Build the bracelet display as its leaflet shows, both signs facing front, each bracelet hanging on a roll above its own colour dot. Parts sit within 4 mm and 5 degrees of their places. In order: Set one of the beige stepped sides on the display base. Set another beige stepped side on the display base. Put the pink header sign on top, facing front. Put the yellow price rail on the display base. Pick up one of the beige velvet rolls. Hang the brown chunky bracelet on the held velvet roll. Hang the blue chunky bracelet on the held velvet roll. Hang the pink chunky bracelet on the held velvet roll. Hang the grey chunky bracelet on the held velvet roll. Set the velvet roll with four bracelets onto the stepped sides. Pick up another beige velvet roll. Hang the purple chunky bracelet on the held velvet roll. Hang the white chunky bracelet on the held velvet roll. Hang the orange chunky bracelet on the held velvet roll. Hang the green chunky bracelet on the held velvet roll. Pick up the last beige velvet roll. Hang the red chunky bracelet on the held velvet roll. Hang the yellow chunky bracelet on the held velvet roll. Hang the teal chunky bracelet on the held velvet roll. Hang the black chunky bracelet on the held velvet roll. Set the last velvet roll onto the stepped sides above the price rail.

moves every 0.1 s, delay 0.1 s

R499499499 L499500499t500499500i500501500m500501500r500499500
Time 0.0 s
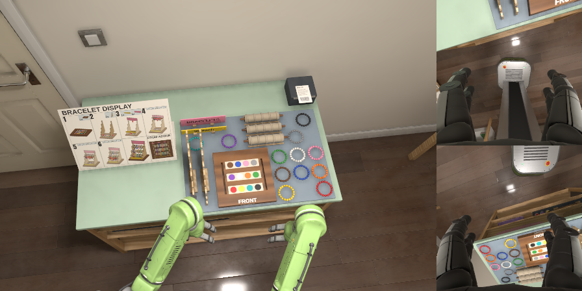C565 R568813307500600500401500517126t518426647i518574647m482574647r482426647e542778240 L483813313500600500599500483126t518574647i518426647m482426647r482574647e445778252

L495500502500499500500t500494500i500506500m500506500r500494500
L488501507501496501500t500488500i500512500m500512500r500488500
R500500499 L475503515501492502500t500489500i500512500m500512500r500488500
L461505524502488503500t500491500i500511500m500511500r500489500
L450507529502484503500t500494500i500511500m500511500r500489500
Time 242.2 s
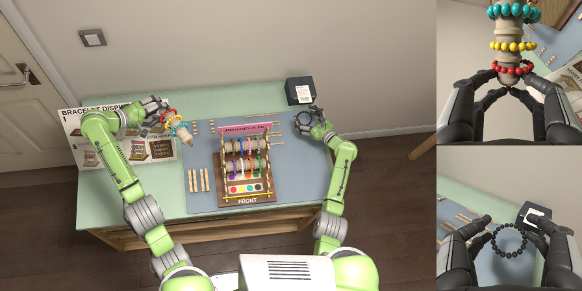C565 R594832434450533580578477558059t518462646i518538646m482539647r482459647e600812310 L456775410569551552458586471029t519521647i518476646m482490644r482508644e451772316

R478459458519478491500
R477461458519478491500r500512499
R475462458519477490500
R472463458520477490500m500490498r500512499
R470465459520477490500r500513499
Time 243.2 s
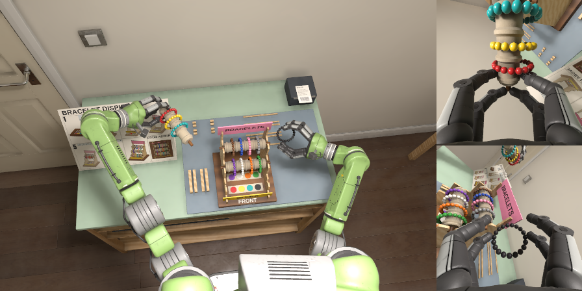C565 R563796393411517541510418556059t518462646i518538646m482540646r482460647e595812299 L456775410569551552458586471029t519521647i518476646m482490644r482508644e451772316

R448479471520479490500m500487498e488494510
R445481474519480490500m500486499r500514498e486494511
R443482477518481491500r500515498e484492514
R441484479517482491500e481491516
R439485481516483491500m500485499e478489518
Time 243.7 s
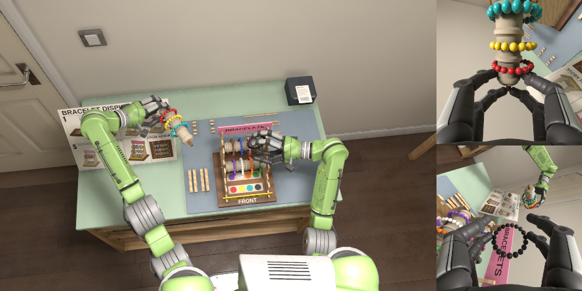C565 R535786378404525515479405523059t518462646i518538646m482540646r482460647e588809303 L456776410569551552458586471029t519521647i518476646m482490644r482508644e451772317

R438485482516484492500e475487519
R439485484515485492500m500484498r500516498e473485520
R441486486515486492500e470483520
R449488488513488493500e472484518
R459490490510491495500m500483498e476486514
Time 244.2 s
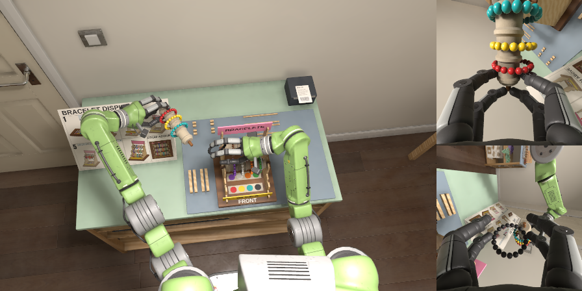C565 R500778369408540496461409484059t518462646i518538646m482540647r482460647e572800314 L456776410569551552459586471029t519521647i518476646m482490644r482508644e451772316

R472493493507494497500r500517498e482490509
R483495495505496498500e489493506
R493497497m500482497e495496503
hold
Rr500518497
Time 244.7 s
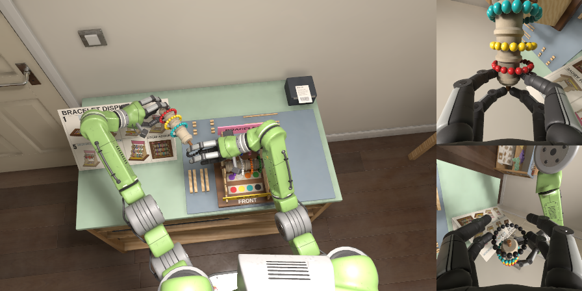C565 R489776367411545492458413473059t518462646i518538646m482540647r482460647e567797316 L456776410569551552459586471029t519521647i518476646m482490644r482508644e451772316

Rm500482497
Rr500519497
Rm500481497 Lt499475489i501532487m501515493r501486494
R502500499 Li501532487m501515493r501486494
R503500499 Li501532487m501515493r501486494
Rr500520497 Li501531487m501515493r501487493
Rm500480496
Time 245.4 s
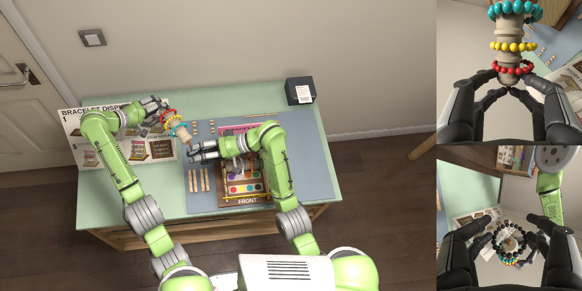C565 R489776367411545492458413473059t518462646i518538646m482540647r482460647e567797316 L456776410569551552459586471029t518521647i518476646m482489644r482508644e451772316

hold
Rr500521496
R498500502m500480496
R492502508501501501500m500479496
R486502515502501501500
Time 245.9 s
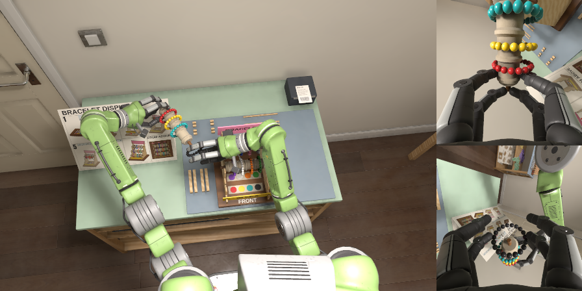C565 R487777368411545492459413473059t518462646i518538646m482539647r482460647e566797317 L456775410569551552459586471029t518521647i518476646m482489644r482508644e451772316

R483501522r500522496 L501499499
R484501523501500501500
R487502518
R492503511t500494500i500506500m500485497r500516497
R497504505t500488500i500512500m500491499r500510499
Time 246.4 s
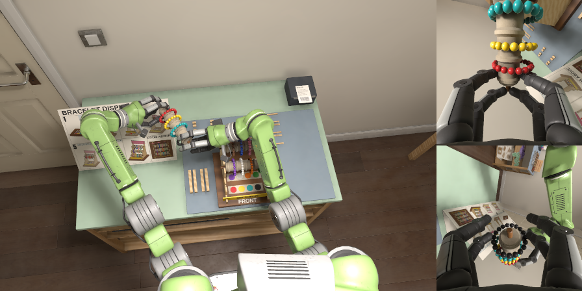C565 R480778378411544493460413471060t518462646i518538646m482539647r482460647e562793323 L456776411569551552459586471029t518521647i518476646m482489644r482508644e451772316

R501504501t500486500i500514500m500497500r500504500
R502501499m500499500r500501500
Rm500501501r500499500
Rm500503500r500497500
Rm500505500r500495500
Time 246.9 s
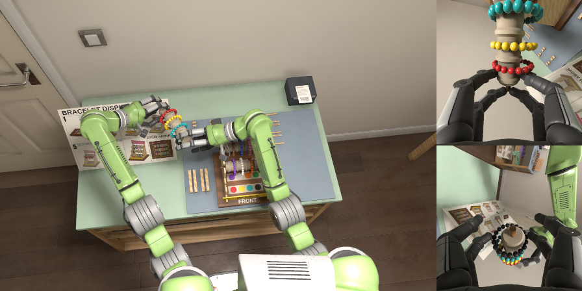C565 R479779379410544493460413471088t518447646i518552647m482542647r482459647e561793324 L456776410569551552458586471029t518521647i518476646m482489644r482508644e451772316

Ri500501500m500507500r500492500
Rm500508500r500491500
Rm500507500r500492500
hold
hold
